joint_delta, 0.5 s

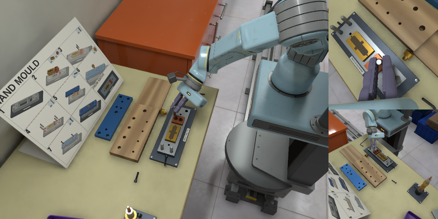R joints -74 48 -54 135 109 71 26, 442 307 820, 39 61 -69, 84 -55 -1, 8. Torso joints 429. Camera 289 852 1520, 21 -58 -79, -95 -33 -1

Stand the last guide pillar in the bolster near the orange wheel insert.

R538488507582459584371492
